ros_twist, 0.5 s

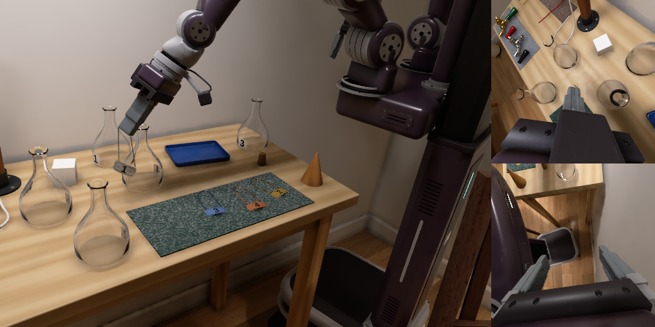R 266 -107 226, 1 42 -91, 99 -12 -5, 94. L 291 696 168, 23 52 -82, 43 -81 -39, 0. Base. Camera -332 1117 477, 55 -70 -45, -75 -65 10

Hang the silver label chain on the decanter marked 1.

right_twist: {linear: {x: 0.000, y: 0.000, z: 0.000}, angular: {x: 0.00, y: 0.00, z: 0.00}}
right_gripper: {position: 0.094}
left_twist: {linear: {x: 0.152, y: -0.004, z: 0.041}, angular: {x: 0.33, y: 0.29, z: -0.76}}
left_gripper: {position: 0.000}
cmd_vel: {linear: {x: 0.000, y: 0.000}, angular: {z: 0.000}}
